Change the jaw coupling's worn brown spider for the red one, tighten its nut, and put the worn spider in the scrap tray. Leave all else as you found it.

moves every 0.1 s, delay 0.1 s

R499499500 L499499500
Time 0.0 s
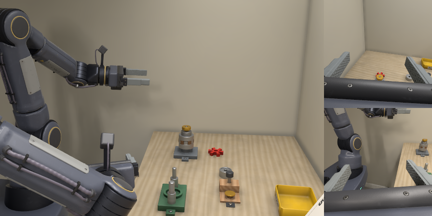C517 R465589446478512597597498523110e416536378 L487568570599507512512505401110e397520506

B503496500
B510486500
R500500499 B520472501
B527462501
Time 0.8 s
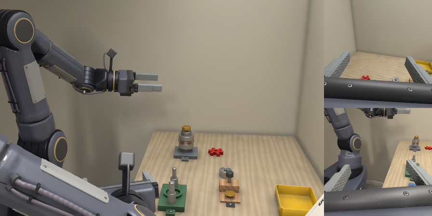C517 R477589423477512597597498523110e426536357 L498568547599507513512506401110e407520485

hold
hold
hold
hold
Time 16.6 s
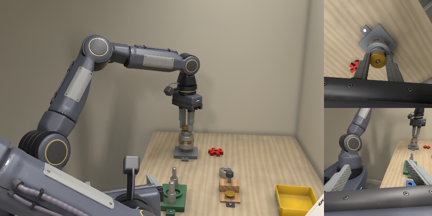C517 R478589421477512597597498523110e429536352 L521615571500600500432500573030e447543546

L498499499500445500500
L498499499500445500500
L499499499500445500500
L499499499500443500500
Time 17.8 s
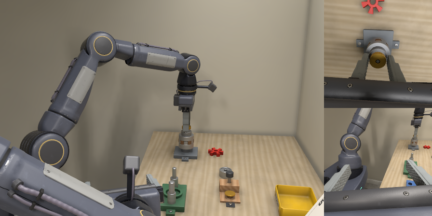C517 R478589421477512597597498523110e429536352 L521615571500600500488500401040e451540539

hold
hold
hold
L499499500500511500500
L499499500500525500500
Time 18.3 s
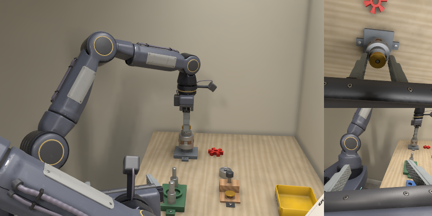C517 R478589420477512597597498523110e429536352 L520615571500600500489500401040e451540539

L499499500500539499500e496503507
L499499500500550499500
L498499500500555500500
L499499499500555500500
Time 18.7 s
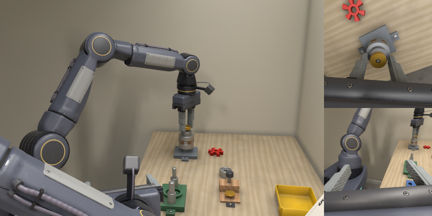C517 R478589421477512597597498523110e429536352 L520615571500600500433500426040e449541541

L499499499500555500500
L499499499500556500500e497505508
L499499499500556500500
L499499500500556500500
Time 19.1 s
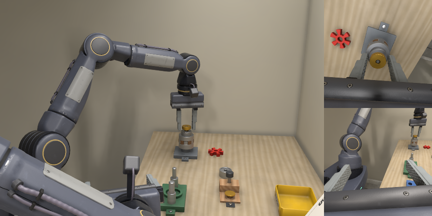C517 R478589420477512597597498523110e429536352 L521615571500600500400500500040e448542544

L499499500500555500500
L499499500500556500500
L499500500500555500500e497505508
L499499499500555500500
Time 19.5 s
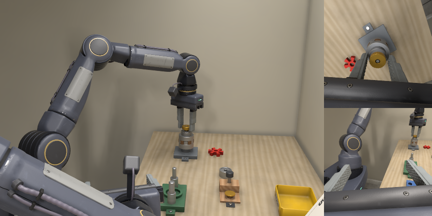C517 R478589421477512597597498523110e429536352 L520615571500600500432500573040e447543546

L498499499500556500500
L499499499500556500500
L499499500500555500500e498507508
L499499500500556500500
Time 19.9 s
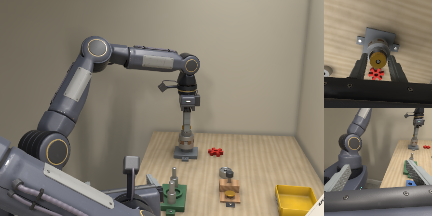C517 R478589420477512597597498523110e429536352 L520615571500600500509500600040e446545549

L499499499500556500500
L499499499500557500500
L499500500500555500500e497508508
L499499500500555500500
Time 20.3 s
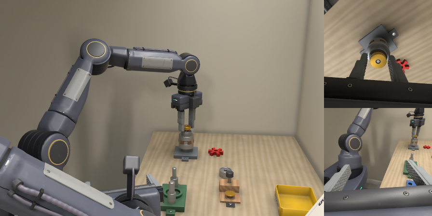C517 R478589420477512597597498523110e429536352 L520615571499600500579501561040e445548552

L499499500500556500500
L499499499500557499500e497507508
L499499499500556499500
L499499499500554500460
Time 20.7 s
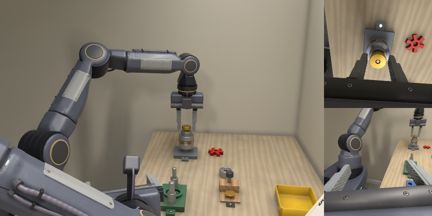C517 R478589421477512597597498523110e429536352 L520615571500600500598500482040e444551555

L499499499500541500500
L499499499500525500500
L499499500500512500500
L499499500
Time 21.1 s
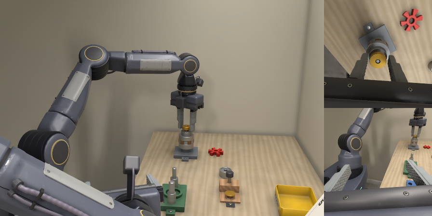C517 R478589421477512597597498523110e429536352 L520615571500600500576500435032e443553557

hold
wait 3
L499499500500489500500e500502501
L499499500500475500500
L499499500500461500500
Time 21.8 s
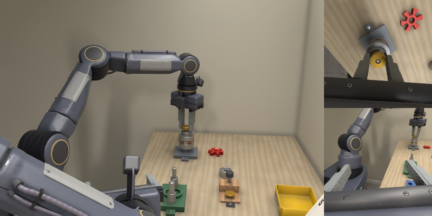C517 R478589420477512597597498523110e429536352 L520615571500600500580500439030e443553557

L499499500501450500500
L499499500501445500500
L499499500500444500500e502494494
L499499500500444500500
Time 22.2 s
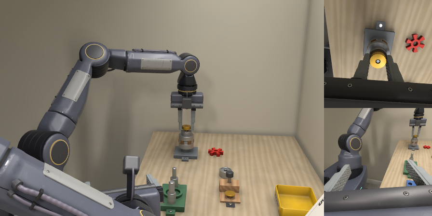C517 R478589420477512597597498523110e429536352 L520615571500600500600500503030e444550555

L499499500501444500500
L498499500501444500500
L498499500500444500500e502496494
L498499500500444500500
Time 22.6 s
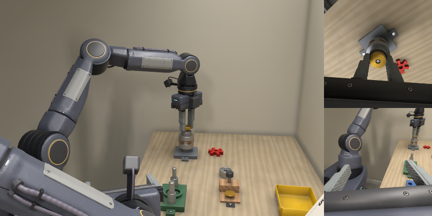C517 R478589420477512597597498523110e429536352 L521615571500600500565500576030e445547551

L498499500500443500500
L498499499500444500500
L498499499500445500500e503496495
L498499499500444500500
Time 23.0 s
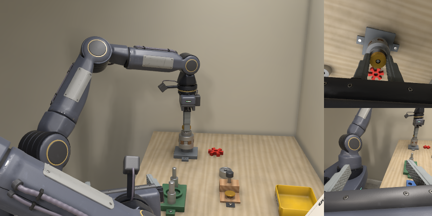C517 R478589421477512597597498523110e428536352 L521615571500600500487500599030e446545548

L498499499500444500500
L498499499500445500500
L498499499500444500500e503497495
L498499499500443500500
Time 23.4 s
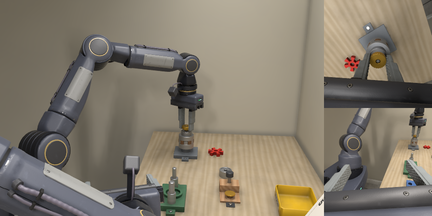C517 R478589421477512597597498523110e428536352 L521615571500600500419500558030e447543546

L498499499500444500500
L498499499500444500500
L499499499500444500500
L499499499500444500500e503498496
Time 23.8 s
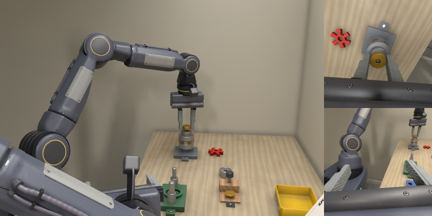C517 R478589421477512597597498523110e428536352 L520615571500600500402500478030e448541543

L499499499500444500500
L499499499500445500500
L499499499500447500510
L499499499500460500500
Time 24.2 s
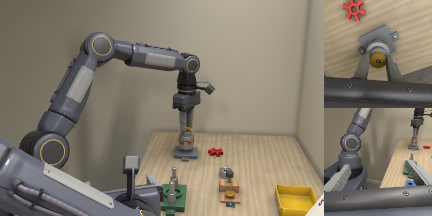C517 R478589421477512597597498523110e429536352 L520615571500600500451500413030e450540541

L499499499500475500500
L499499500500487500500
hold
hold
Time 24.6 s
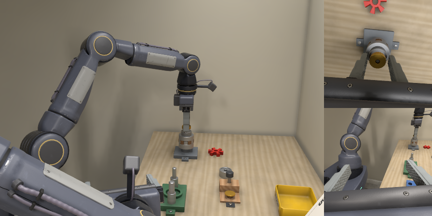C517 R478589420477512597597498523110e429536352 L521615571500600500491500400040e451539539

hold
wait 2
L498499499500512500500
L498499499500525500500e497502505
L499499500500539500500
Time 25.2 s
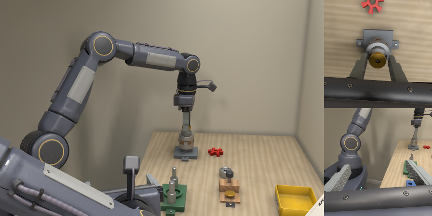C517 R478589420477512597597498523110e429536352 L520615571500600500479500402040e450540539

L499499500500550500500
L499499500500555500500
L499499499500555500500
L499499500500555500500e496505508
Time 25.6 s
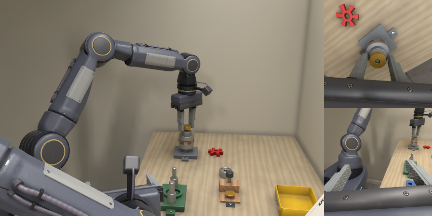C517 R478589420477512597597498523110e429536352 L520615571500600500420500441040e449541541

L499499499500556500500
L499499500500556500500
L499499499500556500500
L499499500500556500500
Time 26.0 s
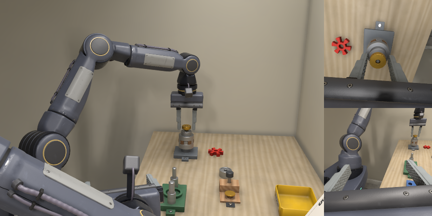C517 R478589421477512597597498523110e428536352 L520615571500600500402500519040e448542544

L499499499500557500500e497505508
L499499500500557500500
L499499500500555500500
L499499499500556500500
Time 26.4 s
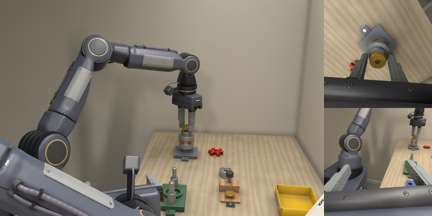C517 R478589421477512597597498523110e429536352 L520615571500600500449500586040e446544547

L498499499500556500500e498506508
L499499499500556500500
L499499500500556500500
L499499500500556500500
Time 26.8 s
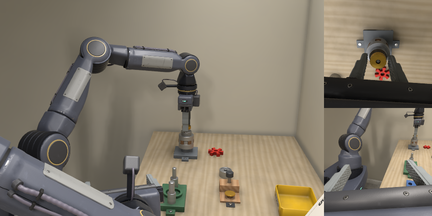C517 R478589421477512597597498523110e429536352 L520615571500600500529500596040e445546550

L499499500500555500500e498507508
L499499499500556500500
L499499499500557500500
L499499499500556500500e498508508
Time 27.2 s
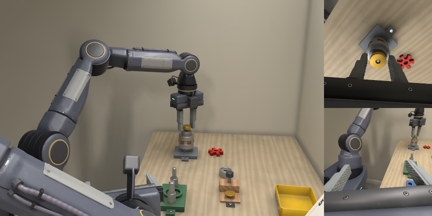C517 R478589421477512597597498523110e429536352 L520615571500600500590500544040e444548553

L499499499500556500500
L499500500500555500500
L499499499500553500460
L499499500500540499500
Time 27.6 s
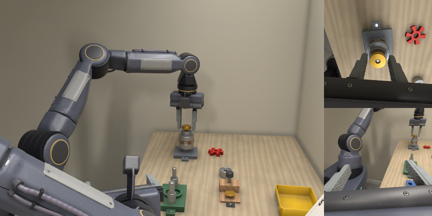C517 R478589421477512597597498523110e429536352 L520615571499600500593501463040e444551556

L499499500500525499500e498505505
L499499499500512500500
hold
hold
